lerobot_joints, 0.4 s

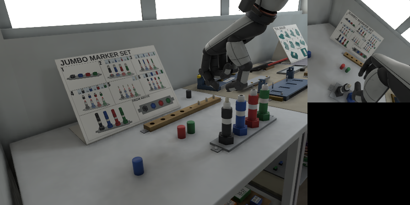R joints -21 -20 123 -23 48 4, 488 161 996, 0 0 -100, 98 17 0, 10, tips 24 44 154, 25 89 156, 9 62 105, -14 58 93, -31 56 84. Torso joints 376. Base. Camera 60 553 1167, 87 -37 -32, -42 -90 -10
{"j1.pos": -21.1, "j2.pos": -20.2, "j3.pos": 123.3, "j4.pos": -22.6, "j5.pos": 47.8, "j6.pos": 4.0, "grip.pos": 7, "thumb_x.pos": 24.3, "thumb_y.pos": 44.2, "thumb_z.pos": 154.4, "index_x.pos": 24.7, "index_y.pos": 89.1, "index_z.pos": 156.1, "middle_x.pos": 9.3, "middle_y.pos": 62.0, "middle_z.pos": 104.8, "ring_x.pos": -13.8, "ring_y.pos": 57.5, "ring_z.pos": 93.4, "little_x.pos": -30.6, "little_y.pos": 55.7, "little_z.pos": 84.4, "t1.pos": 376.2, "forward.pos": 0.0, "left.pos": 0.0, "turn_left.pos": 0.0}

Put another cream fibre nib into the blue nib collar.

{"j1.pos": -10.8, "j2.pos": -4.9, "j3.pos": 114.0, "j4.pos": -11.1, "j5.pos": 39.5, "j6.pos": -8.8, "grip.pos": 8, "thumb_x.pos": 24.4, "thumb_y.pos": 44.0, "thumb_z.pos": 154.5, "index_x.pos": 24.2, "index_y.pos": 89.2, "index_z.pos": 156.0, "middle_x.pos": 9.3, "middle_y.pos": 62.0, "middle_z.pos": 105.0, "ring_x.pos": -13.9, "ring_y.pos": 57.5, "ring_z.pos": 93.4, "little_x.pos": -30.3, "little_y.pos": 55.4, "little_z.pos": 84.0, "t1.pos": 376.2, "forward.pos": 0.1, "left.pos": 0.1, "turn_left.pos": 0.0}
